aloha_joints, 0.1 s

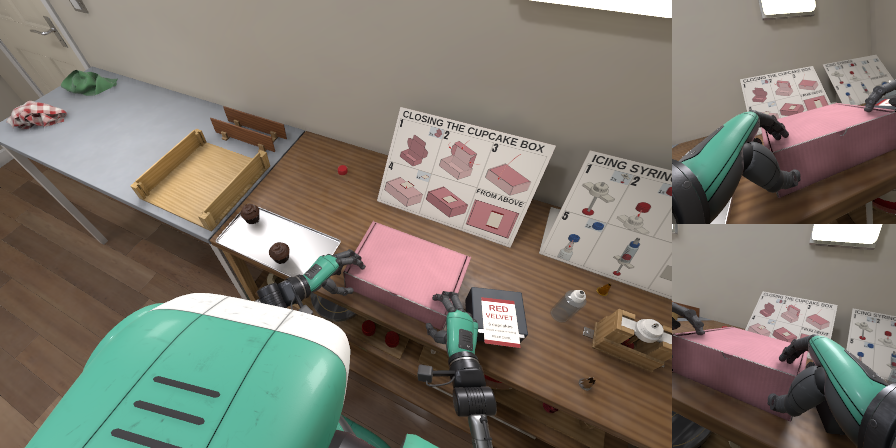R joints -18 40 -7 130 30 -19 30, 436 -138 79, 45 55 -70, 83 3 56, 57, tips 15 13 124, 24 82 125, 7 87 126, -10 40 66, -21 39 60. L joints -9 39 -22 130 2 -24 55, 438 78 79, 45 -56 -70, -83 3 -56, 57, tips 15 -13 124, 23 -82 125, 7 -87 126, -10 -40 66, -21 -39 59. Torso joints 300. Base. Camera 32 -150 913, 51 33 -79, 47 -88 -7
[-0.156, 0.686, -0.379, 2.263, 0.041, -0.415, 0.966, 0.59, 0.015, -0.013, 0.124, 0.023, -0.082, 0.125, 0.007, -0.087, 0.126, -0.010, -0.040, 0.066, -0.021, -0.039, 0.059, -0.323, 0.695, -0.121, 2.261, 0.532, -0.327, 0.521, 0.59, 0.015, 0.013, 0.124, 0.024, 0.082, 0.125, 0.007, 0.087, 0.126, -0.010, 0.040, 0.066, -0.021, 0.039, 0.060, 0.300, 0.000, 0.000, 0.000]

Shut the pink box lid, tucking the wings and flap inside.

[-0.161, 0.716, -0.361, 2.294, 0.068, -0.435, 0.976, 0.55, 0.015, -0.012, 0.124, 0.023, -0.082, 0.125, 0.006, -0.077, 0.125, -0.010, -0.040, 0.066, -0.021, -0.039, 0.060, -0.336, 0.720, -0.090, 2.289, 0.554, -0.348, 0.537, 0.55, 0.015, 0.012, 0.124, 0.024, 0.082, 0.125, 0.006, 0.076, 0.125, -0.010, 0.040, 0.066, -0.021, 0.039, 0.060, 0.299, 0.000, 0.000, 0.000]
